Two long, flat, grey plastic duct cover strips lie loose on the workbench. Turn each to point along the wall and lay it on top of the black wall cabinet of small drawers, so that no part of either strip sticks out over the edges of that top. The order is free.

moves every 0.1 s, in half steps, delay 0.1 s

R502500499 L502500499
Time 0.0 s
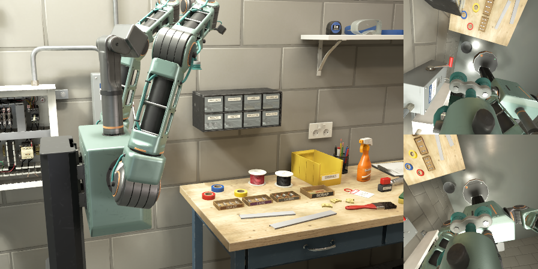C514 R498535598500600499533499405040e488517525 L472527697500600499532499405040e446516629

L512512496
R500500500 L526528489
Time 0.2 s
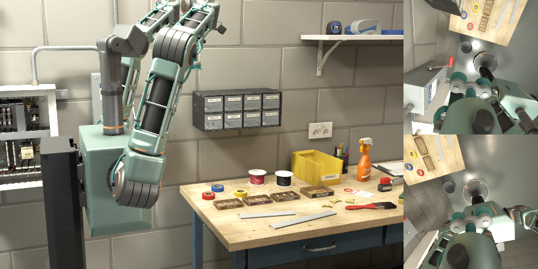C514 R499535598500600499533499405040e488517525 L473527697500600499532499405040e446516629

L542550482e510502488
L559568475e512504493
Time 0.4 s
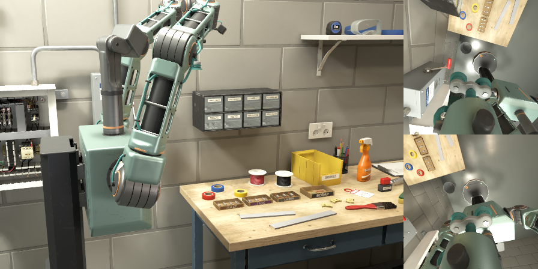C514 R498535598500600499533499405040e488517525 L476531695500600499532499405040e446516628

L571580471500494500500e509502504
L575582471500486500500e505502522
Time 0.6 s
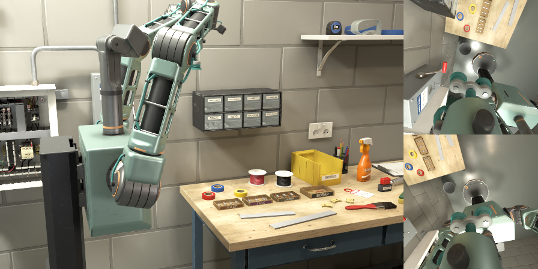C514 R498535598500600499533499405040e488517525 L483539692500600500533499405040e447516627

L572584473500478500500e495498550
L569584472500470500500e478498586
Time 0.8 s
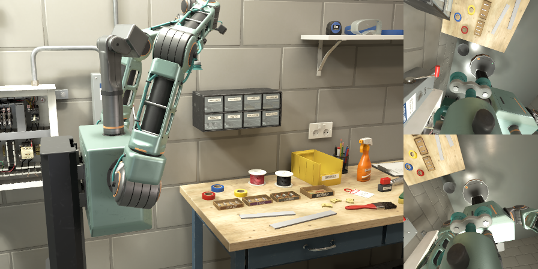C514 R499535598500600499533499405040e488517525 L491548689500600500538500408040e448517629

L566582471499464498500e462500620
L567580469499464498500e467514624
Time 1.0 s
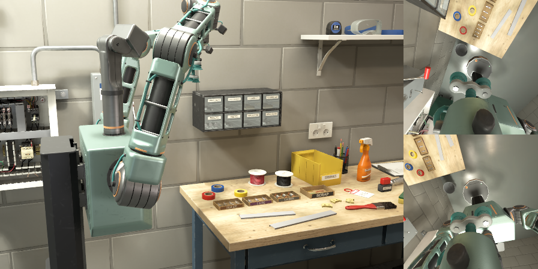C514 R499535598500600499533499405040e488517525 L498557686499600500549500413040e446516638

L569580468499464498500e487522602
L575580467499462498500e506524576
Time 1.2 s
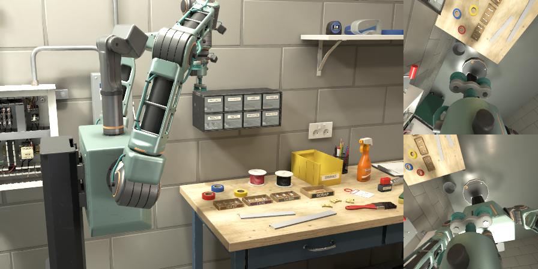C514 R498535599500600499533499406040e488518525 L505566683499600500560500420040e442518651

L578582463498462496500e524526558
L578584463498462496500e540532549
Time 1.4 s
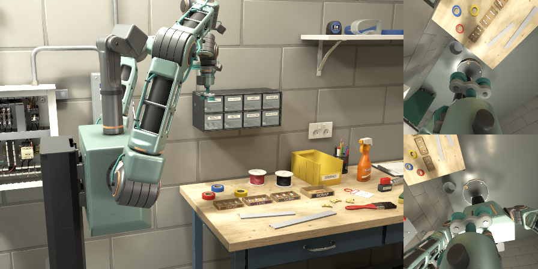C514 R498535599500600499533499405040e488517525 L513574680499600500571500430040e444520659

L575584467499464498500e554538546
L572584469499464498500
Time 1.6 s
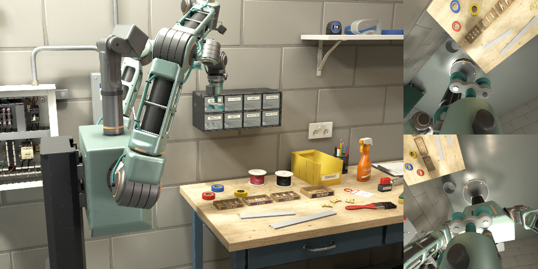C514 R499535598500600499533499405040e488518525 L521583676500600500580500440040e448523663

L572586469499462498500
L573588468499462498500
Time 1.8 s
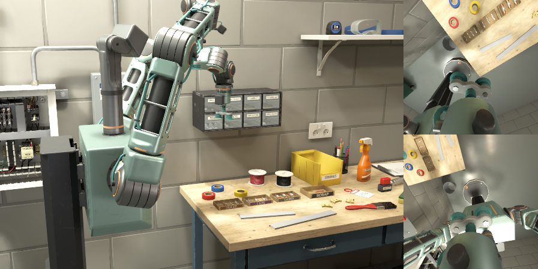C514 R499535598500600499533499405040e488517525 L528592673500600500587500451040e455527667

L575586467499464498500
L574586465499464498500
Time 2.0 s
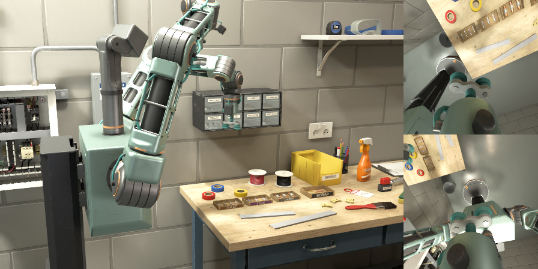C514 R498535599500600499533499406040e488517525 L536601670500600500593500464040e463532670

L574586465499464498500
L573586468499462498500
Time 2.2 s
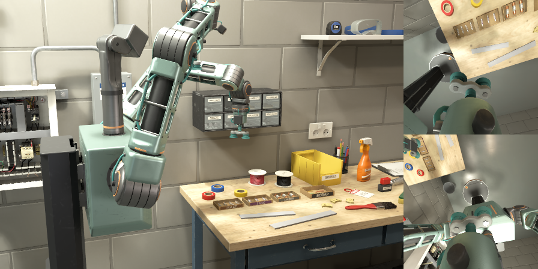C514 R499535598500600499533499405040e488517525 L544610666500600500597500477040e471538670

L573586468499462498500
L572588466500464500500
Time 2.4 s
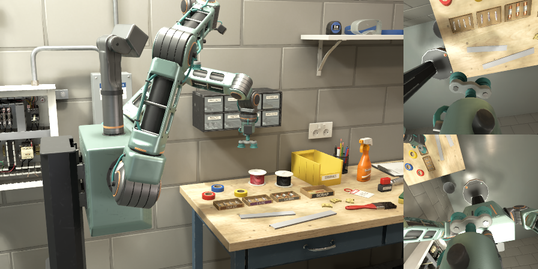C514 R499535598500600499533499405040e488517525 L551618663500600500600500491040e479544668

L572588466500464500500
L574588465499464498500
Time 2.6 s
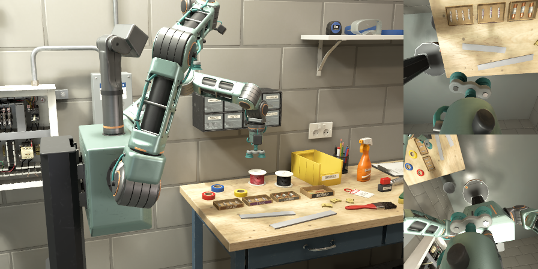C514 R499535598500600499533499406040e488517525 L559627660500600500600500504040e488551665

L572586466499464498500
L569588468501464497500
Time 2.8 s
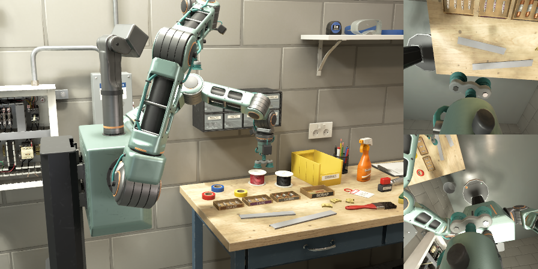C514 R499535598500600499533499405040e488517525 L567636657500600500598500518040e495559661

L564586471501468497500
L557580474499472498500
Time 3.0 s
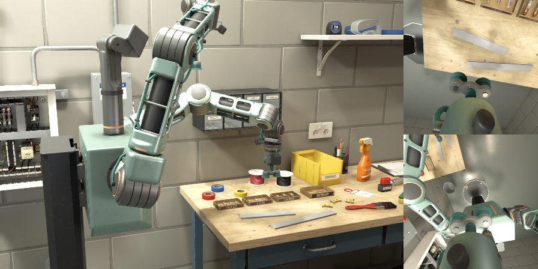C514 R499535598500600499533499405040e488517525 L574646654500600500595500531040e502568655

L547578477500478500500
L539582479502484499500
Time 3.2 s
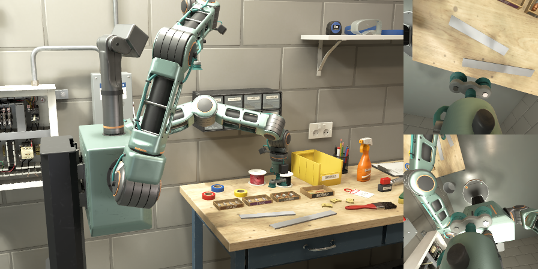C514 R499535598500600499533499406040e488517525 L579654652500600500591500541040e507578649

L532576483501492497500
L519564490
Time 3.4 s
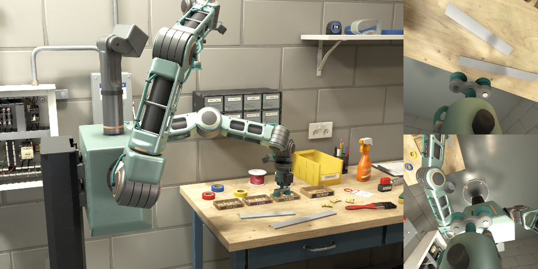C514 R499535598500600499533499406040e488517525 L583663650500600500589500546040e511588643

L510542493
L504518498
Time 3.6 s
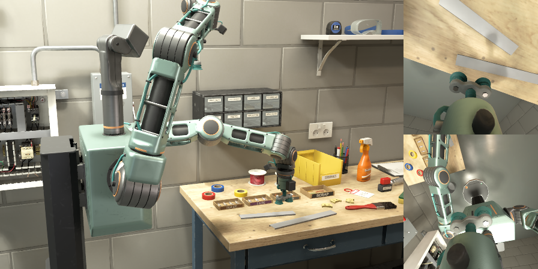C514 R499535598500600499533499405040e488517525 L584669649500600500589500546040e512595640

hold
L500500500500500500500
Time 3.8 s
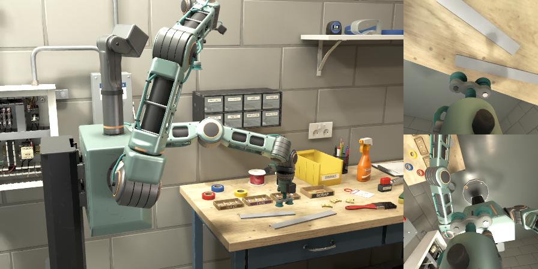C514 R499535598500600499533499405040e488517525 L585670649500600500589499546040e512597639

hold
hold
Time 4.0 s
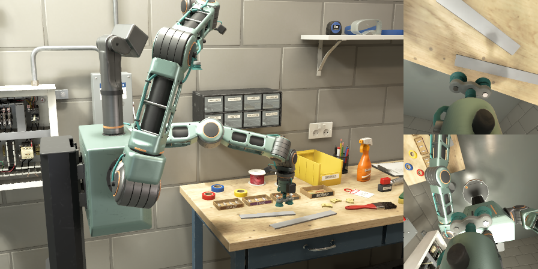C514 R499535598500600499533499405040e488517525 L584670649500600500589500546040e512597639

L498522501
L497548504
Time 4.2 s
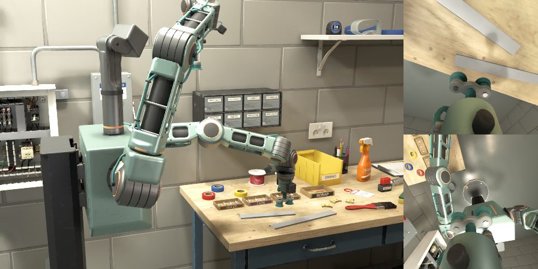C514 R499535598500600499533499405040e488517525 L585670649500600500589499546040e513597639

L497572506
L497582506
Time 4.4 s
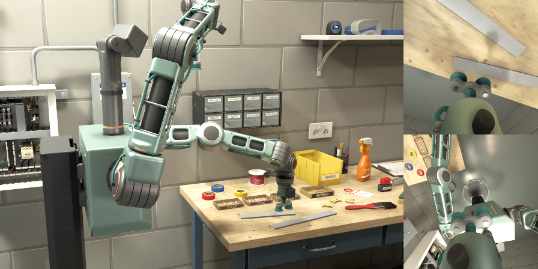C514 R499535598500600499533499405040e488517525 L584677649500600500589500546040e513600639

L496570502
L498548501
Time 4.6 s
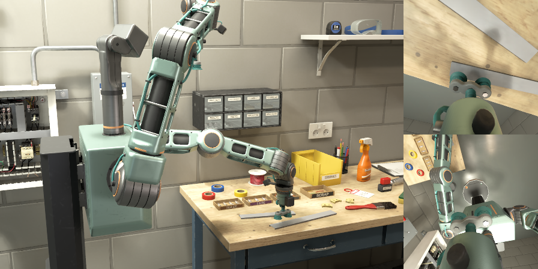C514 R499535598500600499533499406040e488517525 L584686650500600500589500546040e513606639

L500532500
L500524500
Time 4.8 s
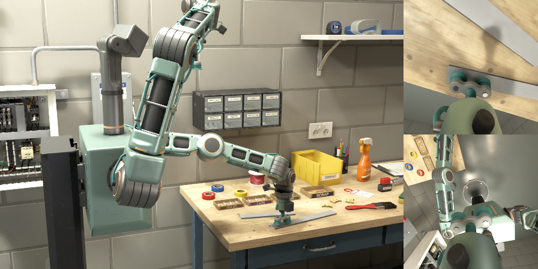C514 R499535598500600499533499405040e488517525 L583690650500600500589500546040e512610638

L500512500
L500504500
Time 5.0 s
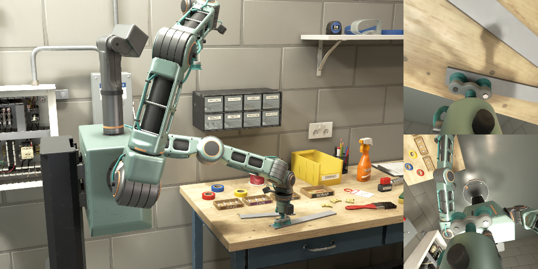C514 R499535598500600499533499405040e488517525 L584692650500600501589500546040e512613638

L500502500500500500460
hold
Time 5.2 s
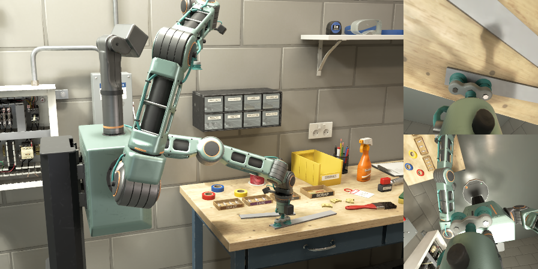C514 R499535598500600499533499405040e488517525 L584692650500600500589500546040e512613638

hold
hold
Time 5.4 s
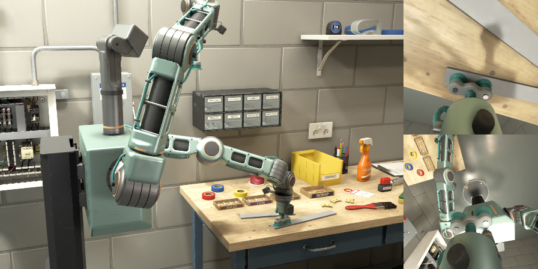C514 R499535598500600499533499405040e488517525 L584692650500600501589499546000e512613638

hold
hold
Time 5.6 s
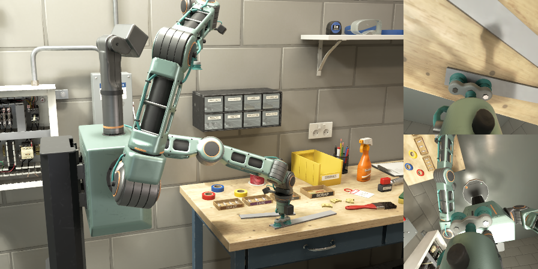C514 R499535598500600499533499406040e488517525 L584692650500600500589499546000e512613638

hold
hold
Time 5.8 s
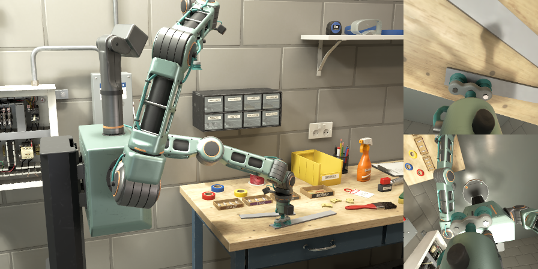C514 R498535598500600499533499406040e488517525 L584692650500600500589499546000e512613638

R500496500 L500496500
R500484500e500484500 L500484500e501488497
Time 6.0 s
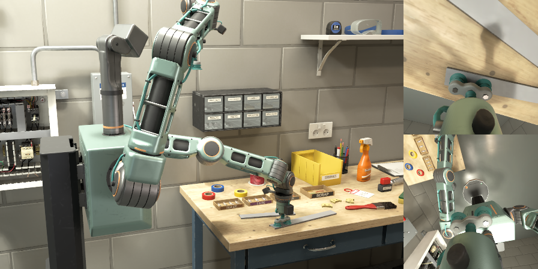C514 R498535598500600499533499405040e488517525 L584692650500600500589499546000e512613638

R500466500e500466500 L500468500e500472496
R500452500e501456502 L500452500e499456498
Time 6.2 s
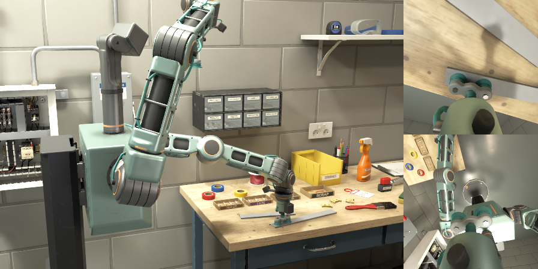C514 R499533598500600499533499406040e488516525 L584690650500600500589500546000e512612638

R497446499e504458503 L497444499e501446502
R498450501e501458502 L498448501e501450502
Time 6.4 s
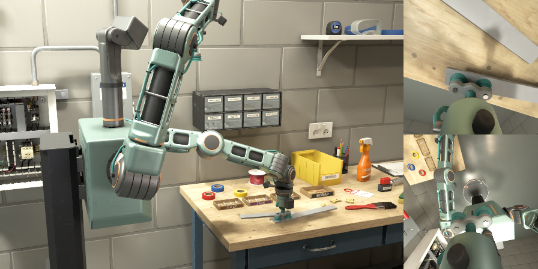C514 R499527598500600499533499406040e488512525 L584684650500600500589500546000e512608638

R501458502e500458500 L500456500e500458500
R503462501e500458500 L500462500e499462498
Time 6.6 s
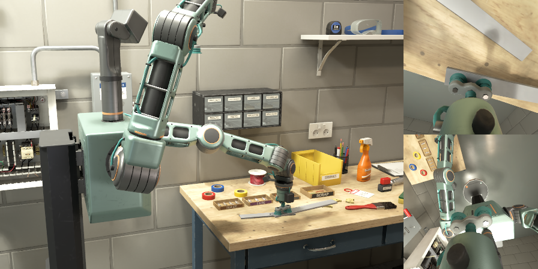C514 R498522598500600499533499406040e488507526 L583679650500600500589500546000e512602638

R502466499e499458498 L500466500e499466498
R500478500e496464497 L500480500e498478496
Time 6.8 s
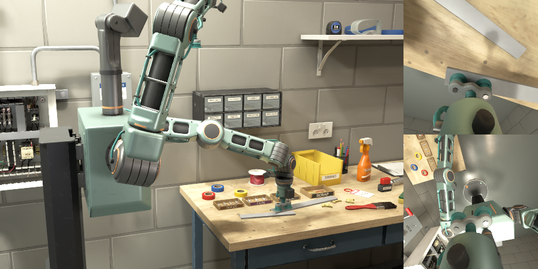C514 R499518598500600499533499406040e488503526 L584675650500600500589500546000e512598638

Le497490499
hold
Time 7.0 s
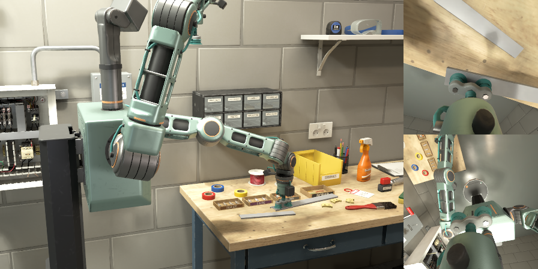C514 R499516598500600499533499405040e488499525 L583673650500600500589500546000e512595638

hold
hold
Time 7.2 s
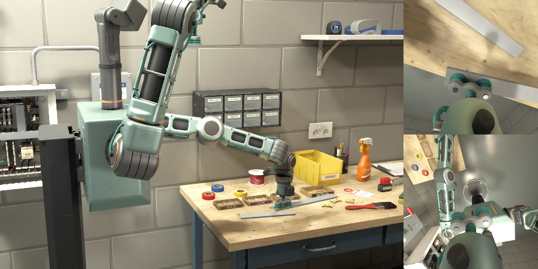C514 R498516598500600499533499405040e488498525 L583673650500600500589500546000e512595638

hold
L490478512
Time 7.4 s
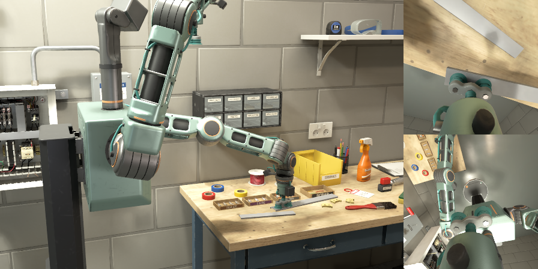C514 R499516598500600499533499405040e488498525 L584674650500600500589500546000e512595638

L480456526
L471432543502502499500
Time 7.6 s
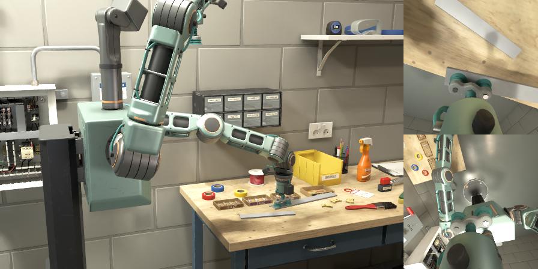C514 R499516598500600499533499406040e488498525 L583671652501600500589499546000e512592639

L461418550501504502500
L458406554501504502500
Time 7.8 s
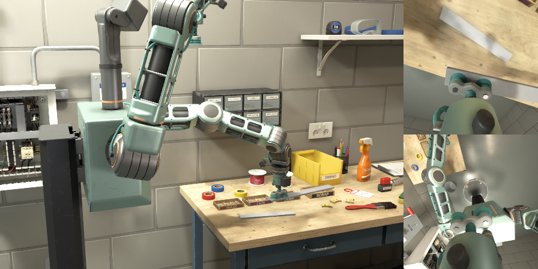C514 R499516598500600499533499406040e488498525 L579663656501600501589498545000e511583647

L457406555501504502500
L459406556501506502500
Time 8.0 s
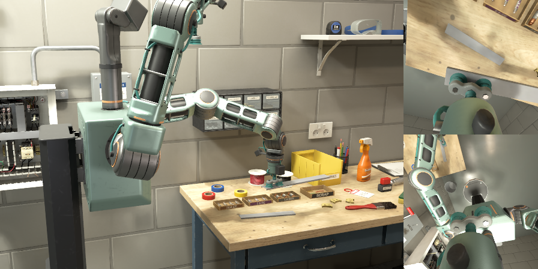C514 R499516599500600499533499406040e488498525 L575653662501600501590498544000e508572657

L459406556
L459406556501504502500
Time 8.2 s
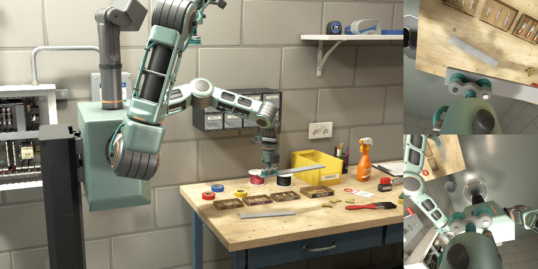C514 R498516598500600499533499405040e488498525 L571643668501600500591499541000e504563664

R500500500 L459406556501504502500e459440538
L458406557502506504500
